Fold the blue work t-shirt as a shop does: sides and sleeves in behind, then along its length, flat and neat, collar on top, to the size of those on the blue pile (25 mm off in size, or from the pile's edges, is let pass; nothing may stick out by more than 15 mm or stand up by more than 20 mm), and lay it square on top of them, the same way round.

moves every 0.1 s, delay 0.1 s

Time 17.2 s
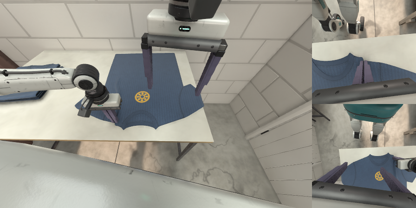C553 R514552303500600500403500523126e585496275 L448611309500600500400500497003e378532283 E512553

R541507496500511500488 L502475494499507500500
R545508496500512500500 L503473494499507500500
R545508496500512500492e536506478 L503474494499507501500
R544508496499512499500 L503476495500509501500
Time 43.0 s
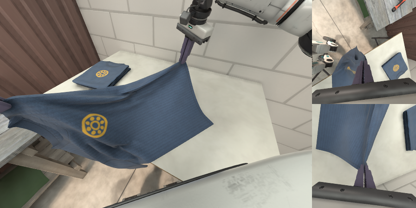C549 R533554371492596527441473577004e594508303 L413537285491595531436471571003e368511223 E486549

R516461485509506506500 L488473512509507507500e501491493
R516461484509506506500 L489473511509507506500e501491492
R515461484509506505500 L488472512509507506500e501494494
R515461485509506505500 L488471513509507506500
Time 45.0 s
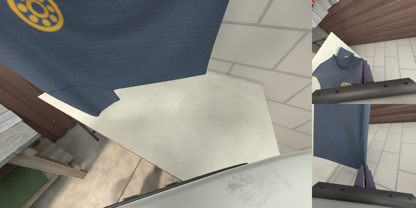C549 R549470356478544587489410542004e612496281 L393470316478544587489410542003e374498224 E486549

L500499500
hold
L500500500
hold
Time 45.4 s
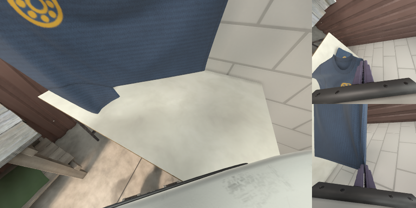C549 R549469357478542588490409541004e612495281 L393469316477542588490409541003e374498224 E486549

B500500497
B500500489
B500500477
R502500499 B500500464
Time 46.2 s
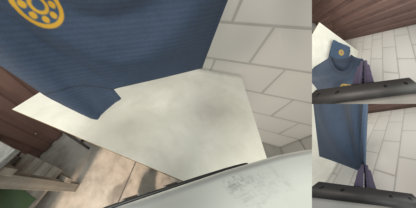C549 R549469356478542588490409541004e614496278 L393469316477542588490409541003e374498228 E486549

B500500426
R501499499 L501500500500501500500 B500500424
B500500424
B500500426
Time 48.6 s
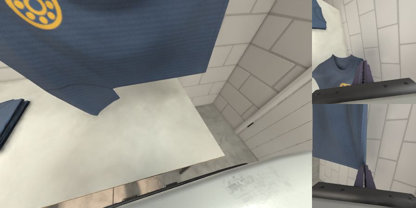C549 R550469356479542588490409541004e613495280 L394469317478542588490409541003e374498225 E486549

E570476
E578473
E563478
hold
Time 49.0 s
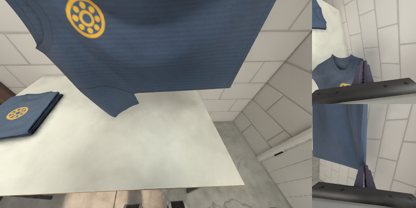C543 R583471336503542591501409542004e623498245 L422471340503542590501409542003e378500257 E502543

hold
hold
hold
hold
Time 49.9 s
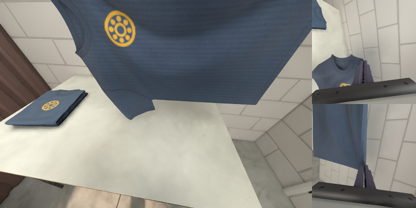C542 R592472328511542590505409542004e624498234 L433472346511542590505409542003e381501268 E507541

R496502523502500500500 L496502523
R495501528502500500500 L495502529502500500500
R495501531502500500500 L494501532503500500500
R494501531502500500500 L494502532503500500500
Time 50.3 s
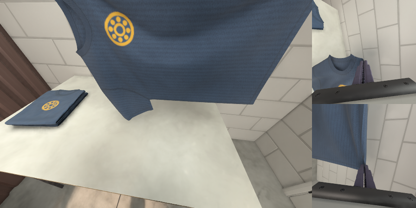C542 R591473337511541591505409541004e622497238 L431472355511541590505409541003e382502270 E507541

R495501531503500500500 L494501531
R495501531 L494501531502500500500
R495501530502500500500 L494501531503500500500
R495501530503501499500 L494502531e506500507
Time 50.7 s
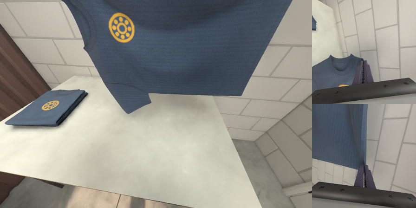C542 R588473352511539592505408538004e616496248 L428473371511539592505408538003e385504275 E507541

R495501530 L494502531502500500500
R495501530502500500500 L494500530503500500500
R494501531503500500500 L494501531503500500500
R494501531503500500500 L494501531503499500500
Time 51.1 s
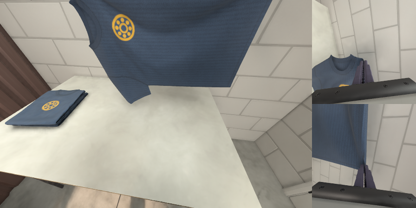C542 R586474366512536593504407536004e611496255 L426474385512536593505407536003e390504280 E507541

R495501530 L494501531
R495501530502500500500e484497514 L494501531502500500500
R495501530503500500500 L494500530503500500500
R495500529503500500500 L494501529503500500500
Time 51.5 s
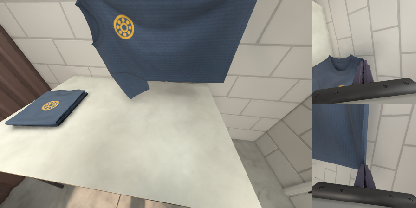C542 R583475379512533594504406533004e604495262 L423475399512534593504406533003e397504285 E507541

R496501524502500500500 L496501524
R497501517 L497500518502499500500
R499500508 L498499508
R500498501501500500500 L499499502501500500500
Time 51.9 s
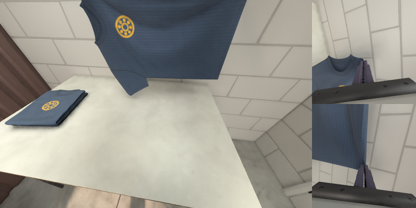C542 R582476389511532594504405531004e598495267 L421476408511531594504405531003e402503288 E507541

hold
R500499499
R500500500
hold
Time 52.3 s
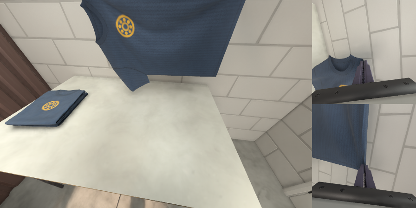C542 R582475389511531594504405531004e598495267 L421475409512531594504405531003e402503289 E507541

hold
R500505497 L499505498500500500500
R500512494500501500500 L499512496499500500500
R500519491499501500500 L498519494499501500500
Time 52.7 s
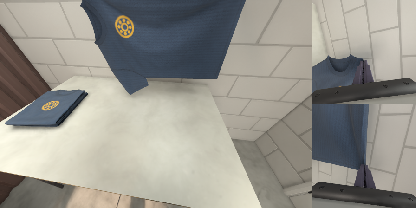C542 R581477388512531594504405531004e601496266 L421477408511531594504405531003e400505288 E507541

R500523488498501500500 L498523492498501500500e481511492
R500525486497501501500 L497524491498501500500
R499524485497501501500 L497523489497501500500
R499523484497500501500 L496523487496501501500
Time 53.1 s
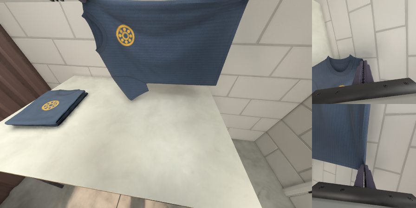C542 R581485383513533593505406533004e606499263 L420485405512533594504406533003e394509285 E507541

R498522483496500500500 L496522486496500501500
R498521481496500500500 L497521484496500501500
R498521480496500501500 L497521482496500501500
R498520480496500501500 L497520481496500500500
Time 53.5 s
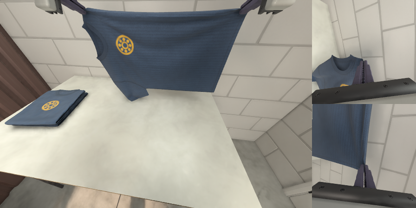C542 R580496375513538592505408538004e613503258 L419496398512539591505408539003e385515280 E507541

R497520480495501501500 L497520480496500500500
R497520479495501501500 L497519478496500501500
R497519479496500501500 L497519477496500501500
R498519478496500501500 L497519477496501501500
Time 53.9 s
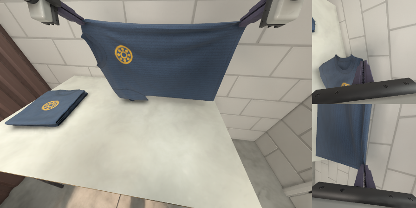C542 R579505366513544589506410544004e618505254 L418505389512544589506410544003e379519274 E507541

R497519478496500501500 L497519477495501501500
R496519478495500500500e507501489 L497519476495500500500
R497519478495500500500 L498519476496500500500e488505483
R497518478496500501500 L497519477496500501500e489503483
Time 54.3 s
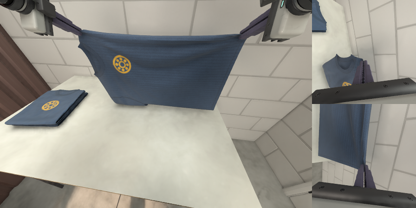C542 R577514356512550586507413549004e621506249 L416513378512550586507413549003e373522267 E507541

R497519478496500501500 L497518477495500501500
R497521479495500501500 L498519478495500500500
R497520479495500501500 L497520479496500500500
R497520479496500500500 L497521479496500501500
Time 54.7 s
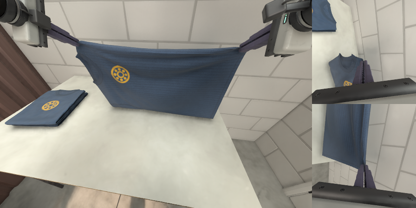C542 R576521348511554583508416553004e624509246 L415521370511554583507416554003e370524262 E507541

R497520480496500500500 L497520479495500501500
R498520480495501501500 L497520480495501501500
R498520480495501501500 L497520480495501501500
R497520480496500501500 L497521480495500501500
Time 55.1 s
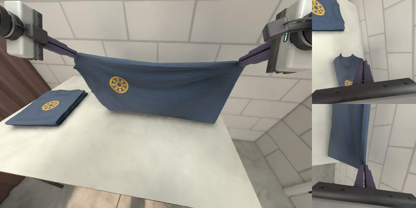C542 R575530339511559580508419558004e626511243 L414530361511559580508420559003e366527255 E507541

R497521480495500501500 L498520480496500500500
R497521480495500501500 L498521480496500500500
R497520480495500500500 L497521479495500501500
R498520480495500500500 L497520480495500501500
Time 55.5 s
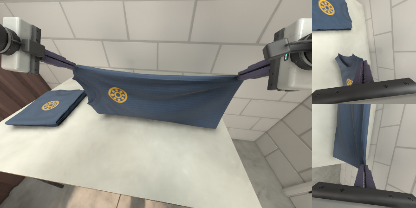C542 R574540329510565576509424564004e629515239 L413540351510565576509424564003e364530246 E507541

R498521480495500501500 L497520480495500500500
R497521480496500501500e503503492 L497521480495500500500
R497521480496500500500 L497521480496500501500
R497521480495500500500 L497520480496500501500
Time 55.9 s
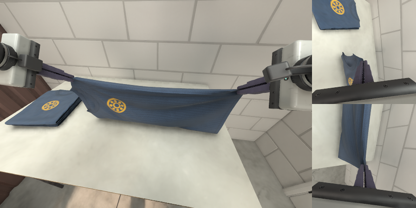C542 R572549320510569571510428569004e631517236 L412549342510570571509428569003e362532239 E507541

R498520481495500501500 L498519481495500501500
R498516485496500501500 L498516485
R499512489 L499512489497500500500
R499507494498500500500 L499506494
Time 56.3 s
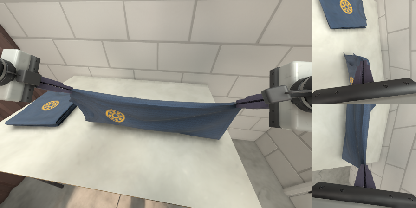C542 R571557313509573568510432572004e631519234 L411556335509573568510432572003e361534234 E507541

hold
hold
L500500500
hold
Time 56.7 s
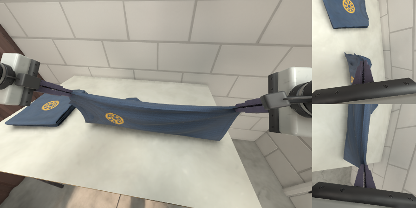C542 R571558312509574566510433574004e632519234 L411558334509574566510433574003e361534233 E507541

hold
hold
hold
hold
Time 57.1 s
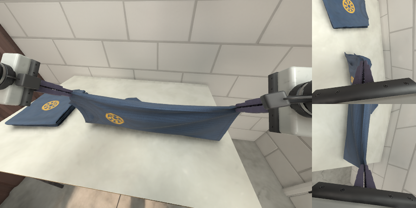C542 R571558312509574566510433573004e632519234 L411558334509574566510433574003e361534233 E507541

hold
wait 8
R501500501 L499500501
R501500502 L500500502 B498500500
R500500503 L500500503 B497500500
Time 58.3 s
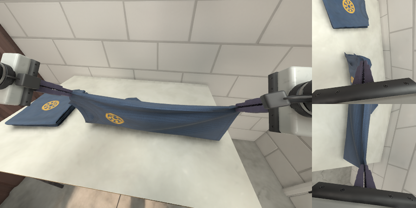C542 R571558312509574566510433574004e632519233 L411558334509574566510433574003e361534233 E507541

R500499503 L500500504 B496500500
R501500505 L501500505 B495500500
R501500507 L501500506 B493500500
R501500507 L501499507 B492500500
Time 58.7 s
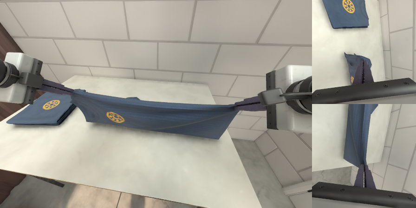C542 R572558315509574566510433574004e631519235 L411558336509574566510433574003e361533235 E507541

R501499508 L501500509 B491500500
R502500510 L501500510 B490500500
R502500511 L501500511 B489500500
R501499511 L501499511 B488500500
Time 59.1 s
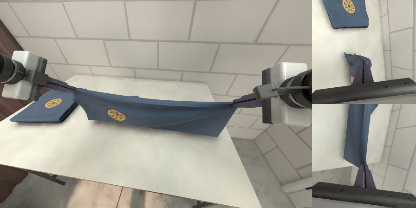C542 R572558319509574566510433574004e631519237 L411558341509574566510433574003e362533239 E507541

R501499512 L501500512 B487500500
R502500513 L501500513 B486500500
R502500514 L502500514 B486500500
R502500515e497497506 L502500514 B485500500
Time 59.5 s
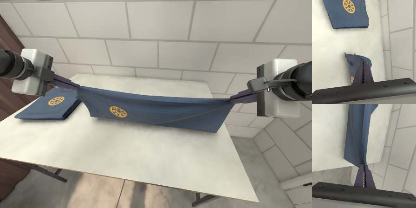C542 R573558325509574566510433574004e629519240 L412558346509574566510433574003e363532245 E507541

R502500515e497497506 L502500515 B485500500
R502499515e497497506 L502499515 B484500500
R502499515 L502499516 B484500500
R502500515 L501500516 B484500500
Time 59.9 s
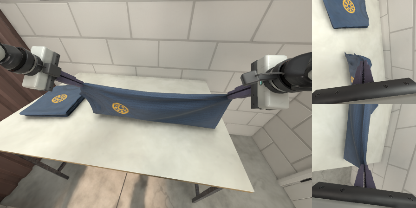C542 R574558331509574566510433574004e628517243 L413558353509574566510433574003e365531251 E507541

R502500516 L501500516 B483500500
R502500517 L502500516e505495512 B483500500
R502500516 L502499515 B483500499
R502500515 L502499516 B484500499
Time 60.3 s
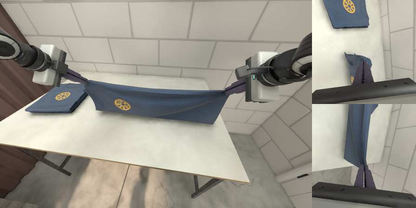C542 R574559339509574566510433574004e626517247 L414558360509574566510433574003e367530256 E507541

R502500516 L502501516 B484500500
R502499516 L502500516 B484500500
R502499515 L501500515 B484500500
R502499514 L501499514 B485500500
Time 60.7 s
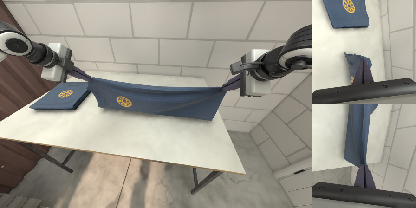C542 R575558345509574566510433574004e624517250 L415558367509574566510433574003e369530262 E507541

R502500514 L502499514 B485500500
R502500513 L502500513 B486500500
R502500512 L502500512 B487500500
R502500512 L501500512 B488500500
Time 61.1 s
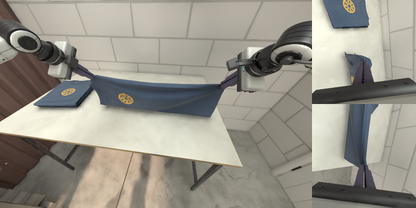C542 R576558351509574566510433574004e622517253 L415558373509574566510433574003e372529267 E507541

R501500511 L501500511 B489500500
R501500510 L501500510 B490500500
R501500509 L501500509 B490500500
R502500508 L501500508 B491500500
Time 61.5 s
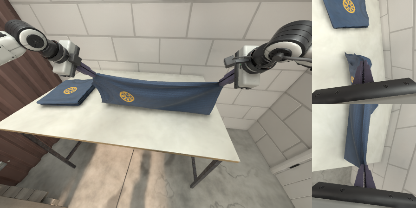C542 R577559356509574566510433574004e621517256 L416558378509574566510433574003e374529270 E507541

R501499506 L500499506 B493500500
R500499505 L501500506 B494500500
R501500505 L500501505e503496504 B495500500
R501500503 L500500503 B497500500
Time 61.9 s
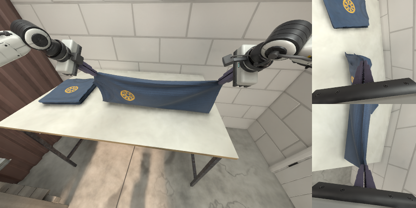C542 R577558358509574566510433574004e620517257 L416558380509574566510433574003e375528272 E507541

R501500502 B498500500
L500500501
R500500500
hold
hold
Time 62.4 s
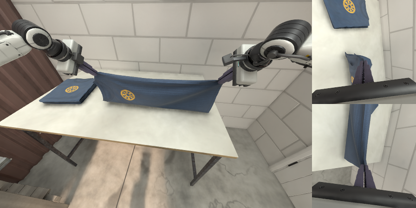C542 R577558359509574567510433573004e620517257 L416558381509574566510433574003e375528272 E507541

hold
R500500499 L500500499
R499504496 L499504496
R499508492 L498508492
R499514488499500500500 L497513487499500500500
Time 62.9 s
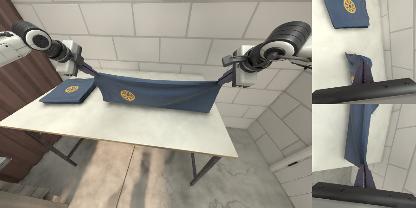C542 R577560357509574567510433573004e620518257 L416560379509574567510433573003e374529270 E507541

R498517484 L497517484
R497519482 L497520483
R497519482499500500500 L496519483499500500500
R498519483 L496519482
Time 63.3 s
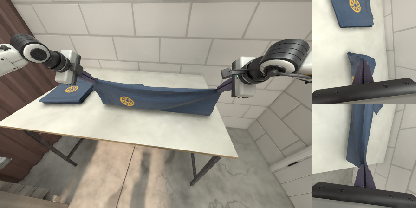C542 R576567351509574566510433574004e623520254 L415567373509575566510433574003e371531266 E507541

R498519483498500500500 L497519482
R498519482 L497519483499500500500
R497519482 L497519483
R497519483499500501500 L497519483499500501500
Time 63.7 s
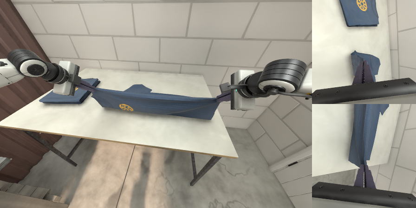C542 R575575343509575565510434575004e625524251 L413575365509575565510434575003e368533259 E507541

R498519483 L497519482499500501500
R498519483499500500500 L497519482498500500500
R498519482 L497519483
R498519482498500500500e503502494 L497520483
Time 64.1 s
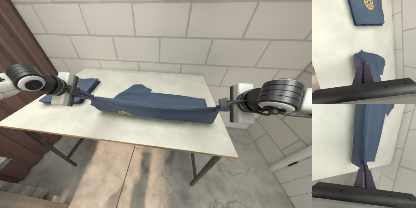C542 R573585335509576564510435575004e628528247 L412585357509576564510435576003e365534251 E507541

R498519483 L497519483
R497519483 L497519483
R498520483 L498519483
R498519483 L498519482
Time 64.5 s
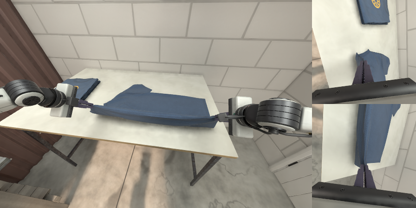C542 R572592328508577563510436576004e629529245 L411592350509576564510435576003e363535246 E507541

R498519482 L497519483
R498519482 L497520483
R498519483 L498519482
R498519483 L498519482
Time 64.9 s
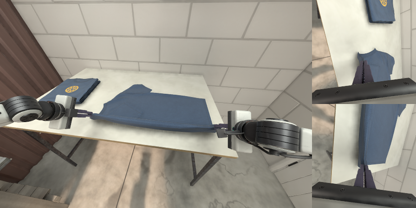C542 R571602320508577563510436576004e631534242 L410602341509576564510435576003e362535238 E507541

R497519483 L498519483
R497519482 L498519482
R498518483 L497518483
R499515486 L498515486
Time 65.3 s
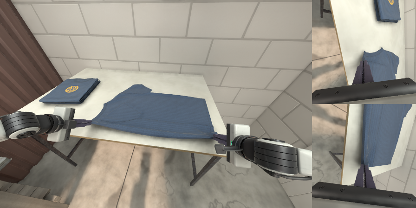C542 R570610312508577564510436576004e631538240 L409610334509576564510435576003e361534233 E507541

R499511490 L499510490
R499505494 L500506494
hold
hold
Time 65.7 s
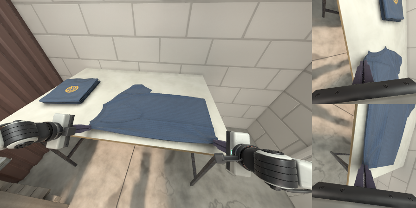C542 R570613309508577563510436576004e631540239 L408613331509576564510436576003e361533232 E507541

hold
hold
R500500500501500500518 L500500500500500500519
hold
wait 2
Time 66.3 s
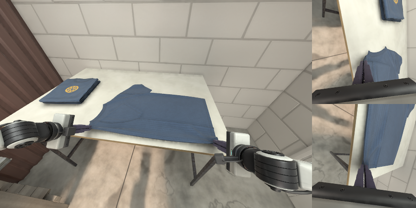C542 R570612309508576564510435576004e631540239 L408613331509576564510435576003e361533232 E507541

L499500500
hold
hold
hold
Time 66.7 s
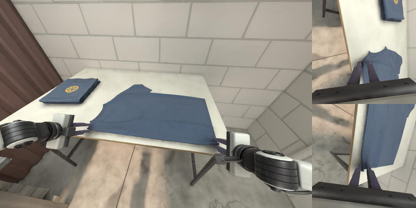C542 R570613309508576564510436576022e631540239 L408613331509576564510436576022e361533232 E507541

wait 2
R506500496497500500503 L494499497498500500503
R513498492493500501505 L486497495495500501505
R520493490489500501500 L477493495492500502500e499500491
R524489490487501501507 L474488497489500502506
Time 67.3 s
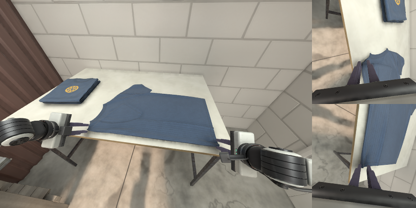C542 R574612307508581558511441580022e633538235 L404612330508580560511440579023e361533230 E507541

R520483493486500502500 L480482499487500502500
R514477498486500502500 L488478500486500502500
R506472504486500502500e496484512 L499473504485500502500
R499470509487500502503e494482522 L507469508485500502504
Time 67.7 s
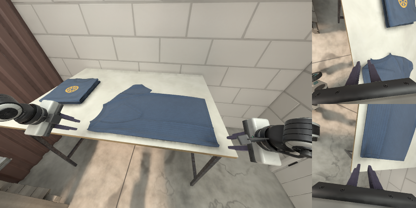C541 R582602306505592538512461591029e634531230 L397602330505591541512459590028e361534235 E507541

R496470512487500502500e491482528 L512470510486500502500
R496473512487500501500e489483530 L515472511487500502500
R495478512490500501500 L517478512489500502500
R495484512492500501500 L518484513491500501500
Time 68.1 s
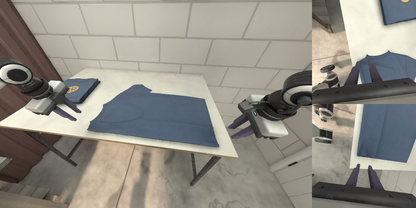C542 R580590311503598521513479597032e630524242 L403590335503597522514478597032e366534254 E507541

R495488511494500501500 L519488513493500501500
R495489511495500501503 L521489514494500501503
R494490511495501500500 L523490515495500501500
R494491511495501500500 L524491517495500501500
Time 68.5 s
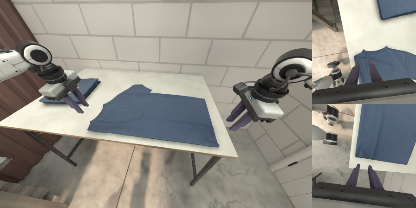C542 R578585316502599512513488598032e625521250 L412584341502599512514488598032e373533269 E507541

R494492511495500501500 L526493518495500501500
R494494511495500501504 L529494518495500501500
R493496510495500501500 L531495519496500501500
R493496510496500501500 L530496520496500501500e531492528
